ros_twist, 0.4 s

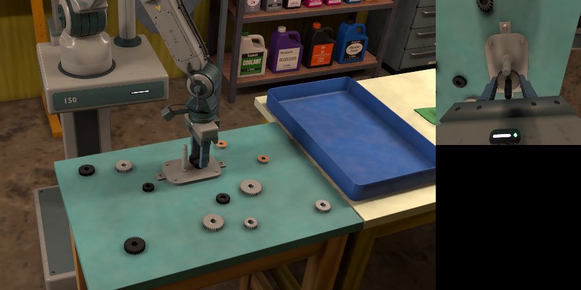R 469 216 844, 0 0 -100, -100 -8 0, 48. Base. Camera 1510 -169 1676, -75 31 -58, 34 94 7

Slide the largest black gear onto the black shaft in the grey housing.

twist: {linear: {x: 0.000, y: 0.000, z: -0.029}, angular: {x: 0.00, y: 0.00, z: 0.00}}
gripper: {position: 0.038}
cmd_vel: {linear: {x: 0.000, y: 0.000}, angular: {z: 0.000}}
